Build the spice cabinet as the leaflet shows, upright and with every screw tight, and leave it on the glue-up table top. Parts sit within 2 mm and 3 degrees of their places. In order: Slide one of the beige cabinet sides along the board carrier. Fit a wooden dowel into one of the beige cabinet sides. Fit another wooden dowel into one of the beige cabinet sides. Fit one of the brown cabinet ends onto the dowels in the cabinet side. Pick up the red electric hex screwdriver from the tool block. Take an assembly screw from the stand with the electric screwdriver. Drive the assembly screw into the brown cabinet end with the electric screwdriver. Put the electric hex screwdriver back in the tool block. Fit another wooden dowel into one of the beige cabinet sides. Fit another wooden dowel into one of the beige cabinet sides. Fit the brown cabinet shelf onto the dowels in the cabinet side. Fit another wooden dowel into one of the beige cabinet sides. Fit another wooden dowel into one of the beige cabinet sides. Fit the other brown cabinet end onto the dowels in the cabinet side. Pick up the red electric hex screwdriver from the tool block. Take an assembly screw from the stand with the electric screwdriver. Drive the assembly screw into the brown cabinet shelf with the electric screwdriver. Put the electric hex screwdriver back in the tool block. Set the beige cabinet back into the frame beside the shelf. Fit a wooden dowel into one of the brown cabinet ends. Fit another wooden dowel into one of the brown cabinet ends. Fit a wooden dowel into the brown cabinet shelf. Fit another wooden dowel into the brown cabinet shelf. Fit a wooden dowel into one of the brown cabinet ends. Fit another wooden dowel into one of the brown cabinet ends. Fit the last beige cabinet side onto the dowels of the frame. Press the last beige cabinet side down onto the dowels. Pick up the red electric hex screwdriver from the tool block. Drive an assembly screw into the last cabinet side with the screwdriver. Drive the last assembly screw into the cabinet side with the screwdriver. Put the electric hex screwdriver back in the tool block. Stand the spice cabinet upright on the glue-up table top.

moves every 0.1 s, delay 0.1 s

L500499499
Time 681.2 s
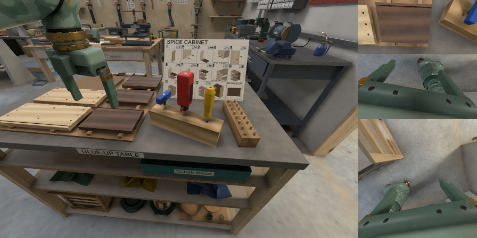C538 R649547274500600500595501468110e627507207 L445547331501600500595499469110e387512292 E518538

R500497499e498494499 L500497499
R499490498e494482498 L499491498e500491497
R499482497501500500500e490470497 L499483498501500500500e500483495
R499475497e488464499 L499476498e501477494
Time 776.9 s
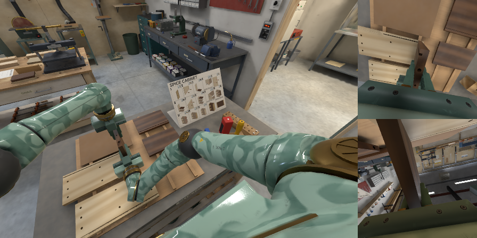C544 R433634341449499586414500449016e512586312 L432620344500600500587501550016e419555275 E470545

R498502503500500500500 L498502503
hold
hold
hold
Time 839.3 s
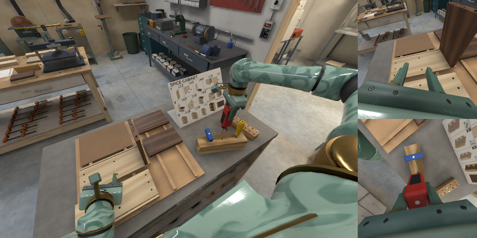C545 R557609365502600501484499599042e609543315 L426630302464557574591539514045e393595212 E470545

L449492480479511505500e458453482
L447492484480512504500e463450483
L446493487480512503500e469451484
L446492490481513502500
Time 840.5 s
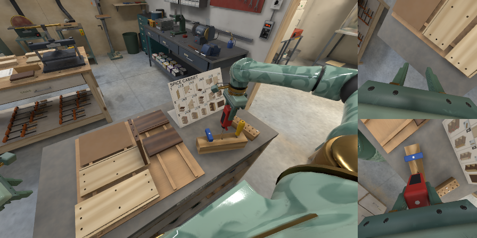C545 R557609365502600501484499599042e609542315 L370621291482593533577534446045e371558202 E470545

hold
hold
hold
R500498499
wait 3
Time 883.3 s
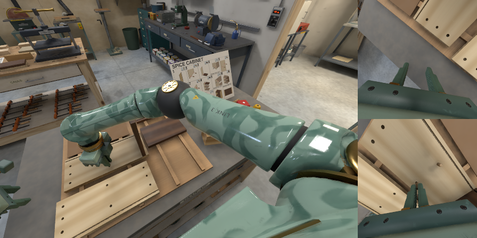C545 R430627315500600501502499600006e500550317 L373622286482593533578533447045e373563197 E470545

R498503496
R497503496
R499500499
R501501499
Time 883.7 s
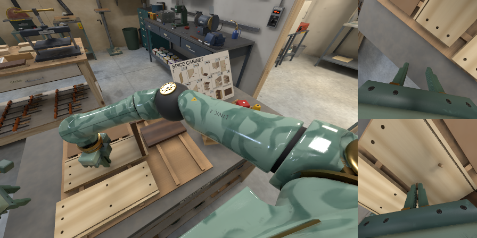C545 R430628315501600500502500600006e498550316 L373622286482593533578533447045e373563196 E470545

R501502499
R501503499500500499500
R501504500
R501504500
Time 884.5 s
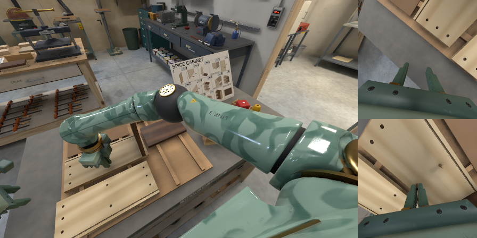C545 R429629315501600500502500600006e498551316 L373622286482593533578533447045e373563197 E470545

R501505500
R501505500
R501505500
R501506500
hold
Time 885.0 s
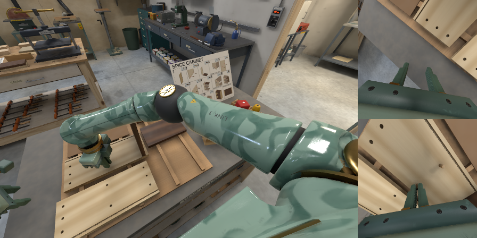C545 R429629315501600500502500600006e498551316 L373622286482593533578533447045e373563197 E470545

hold
hold
R501506500
R500500500
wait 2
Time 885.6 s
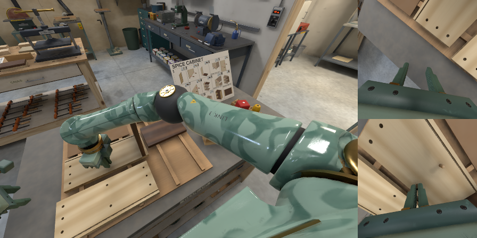C545 R430629315501600500502500600006e498551315 L373622286482593532578533447045e373563196 E470545

hold
hold
R500501500
R500503500
R500506500
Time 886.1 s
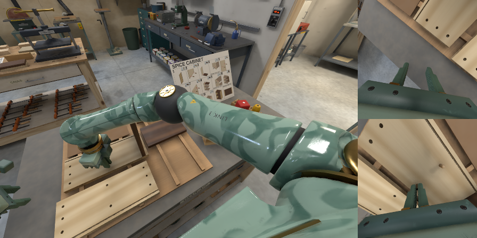C545 R429629315501600500502500600006e498552315 L373622286482593533578534447045e373563197 E470545

R500508500
R500511500
R500512500
R500511500
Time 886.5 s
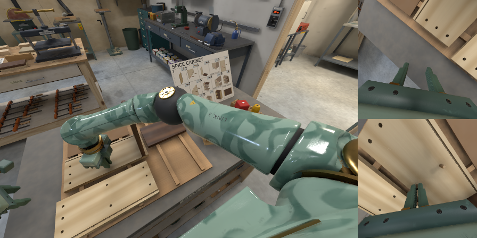C545 R429630315501600500502500600006e498552315 L373622286482593533578534447045e373563197 E470545

hold
hold
R499501501
hold
hold
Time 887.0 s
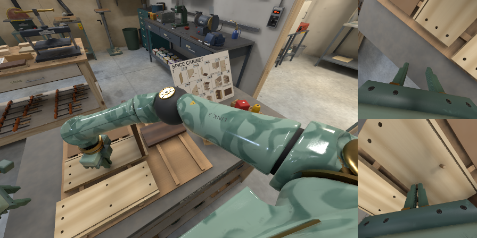C545 R429630315501600500502500600006e498552315 L373622286482593532578533447045e373563197 E470545

R501500500
hold
hold
R501500499500500500512
hold
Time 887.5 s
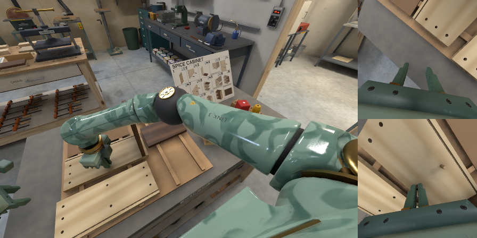C545 R429630315501600500502500600006e498552315 L373622286482593533578533447045e373563197 E470545

hold
R501500500
R501496500
R500489500
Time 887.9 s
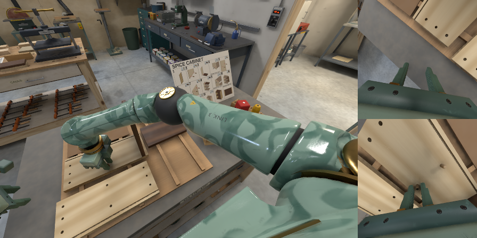C545 R430630315501600500502500600018e498552315 L373622286482593533578533447045e373563196 E470545

R501478502501500501500
R502464507503499502500
R503453511504498502500
R504450515505497502500
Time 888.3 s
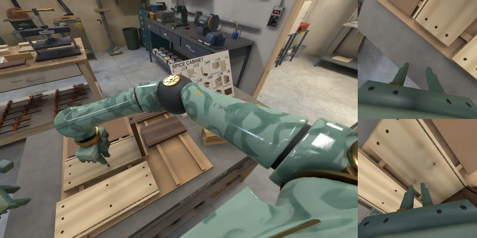C545 R430616318499600504501496600018e502543320 L373622286482593533578533447045e373563196 E470545

R505449517506497503540
R505448517506498503540e512464508
R505449517507498503540
R505448517507497503540
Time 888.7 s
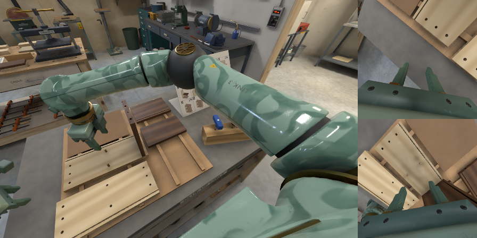C545 R432594325494599513498486599076e507528324 L373622286482593533578533447045e373563196 E470545

R505448517506497503534
R505448518506497503500
R506449519507497503500
R508450519509497503500
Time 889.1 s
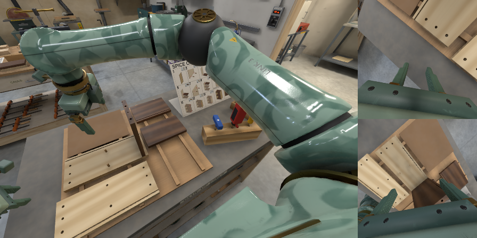C545 R434572333489597523494476597110e514516325 L373622286482593533578533447045e373563196 E470545

R514453521512496504500
R523458525517494506500
R532467529522493507500
R539478530526492507500
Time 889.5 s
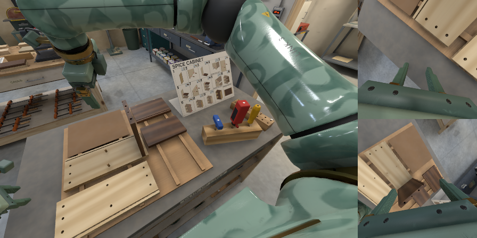C545 R443554344478587544489453588110e528507328 L373622286482593533578533447045e373563197 E470545

R543489528528492507500
R545500525529492507500
R543511520527493507500
R540523514524494506500
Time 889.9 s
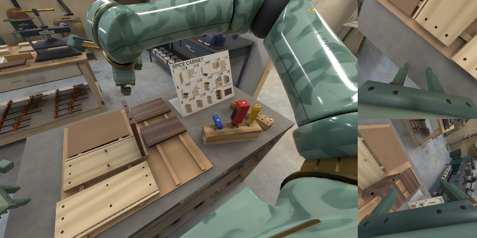C545 R459552353465564569487424564110e546508332 L373622286482593533578533447045e373563197 E470545

R534533507520495504500
R527541501515496502500e520532507
R522545498511498502500e511532506 Le500500501
R519547496509499501500
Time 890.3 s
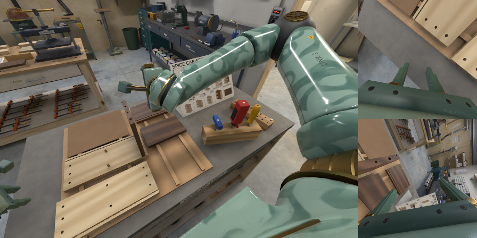C545 R474570356456540580489409539110e563525337 L373622286482593533578533447045e373563197 E470545

R518549495508499501500
R518549495508499501500e501538502
R518548495508499501500
R518548494508499501500e507545497
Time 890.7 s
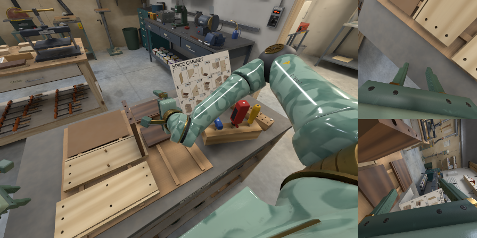C545 R481591354454530584490405528110e564541338 L373622286482593533578533447045e373563197 E470545

R518548495507499501500e512551492
R519548495508499501500e512547490
R517544495507499501500e507538490
R513534495506499501500e506530490
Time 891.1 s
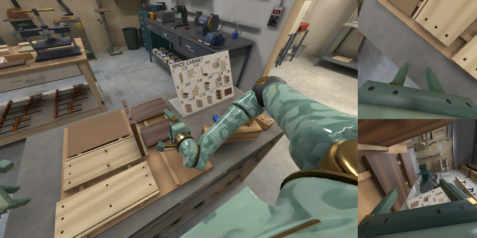C545 R489611351453520586492402518110e568560334 L373622286482593533578533447045e373563196 E470545

R508522497e506520492
R505510499
hold
hold
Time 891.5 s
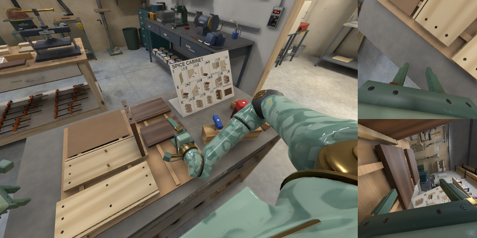C545 R491617351452517586492401515110e570566332 L373622286482593533578533447045e373563197 E470545

hold
hold
R500499499501500500500
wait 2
R500500500
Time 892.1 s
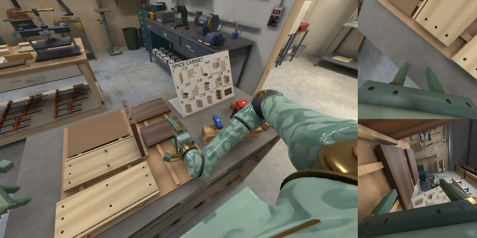C545 R491617351452516586492401514110e570566332 L373622286482593533578533447045e373563197 E470545

hold
R500500500
R499501501
R498503501
R497505501
R497505502
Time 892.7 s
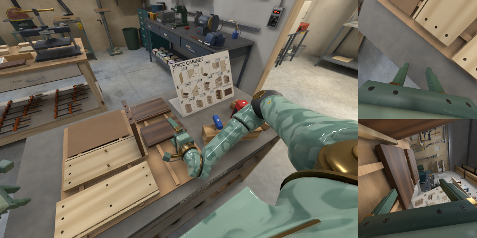C545 R490618351452516586492401514110e569567332 L373622286482593533578533447045e373563197 E470545

R497504502
R497504501499499500500
R498505501
R498504502
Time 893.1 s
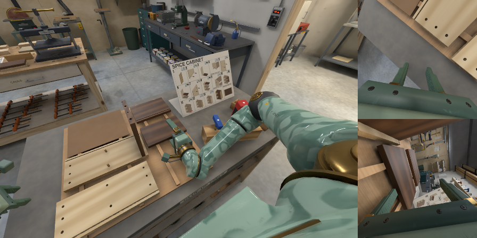C545 R489620352451517586492401515110e567567332 L373622286482593533578533447045e373563197 E470545

R498505501
R498505501
R499505500
R500505500
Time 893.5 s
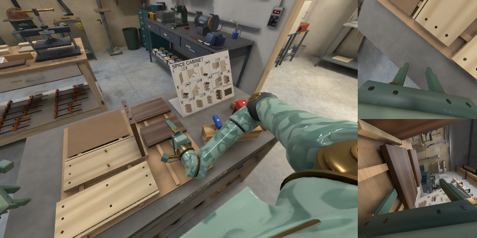C545 R488622353452517586492401515110e566568332 L373622286482593533578533447045e373563197 E470545

R500506499
R500500500
hold
hold
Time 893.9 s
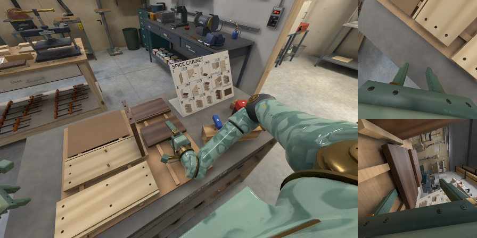C545 R488623353451517586492401515110e566569332 L373622286482593533578533447045e373563197 E470545

hold
hold
hold
R497500505
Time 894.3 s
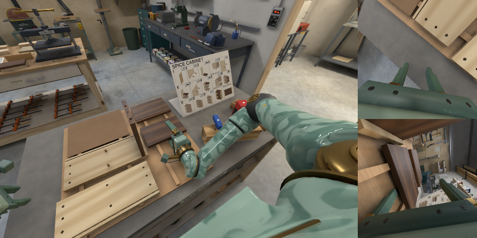C545 R488623353451517586492401515110e566569332 L373622286482593533578533447045e373563197 E470545

R494500510
R493500514
R494500511500500500469
R497501507498500499500
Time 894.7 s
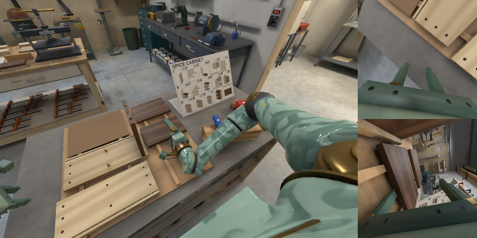C545 R486623357452517586492402515089e564568333 L373622286482593533578533447045e373563197 E470545

R499502503497500498460
R500504499496500498468
R500504499495500498466e497493503
R501503499495500497500
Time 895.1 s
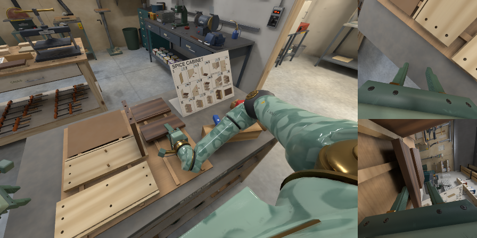C545 R485625357452524584489403521017e564566333 L373622286482593533578533447045e373563197 E470545

R501503499495500497483
hold
hold
hold
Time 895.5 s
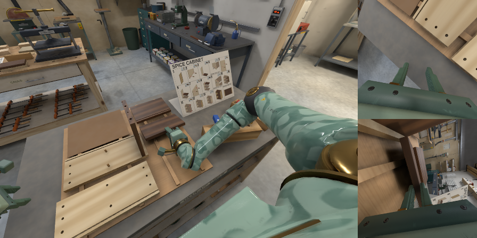C545 R485625357453528583486404524016e564564334 L373622286482593533578533447045e373563197 E470545

hold
hold
hold
R500494499
R500486499
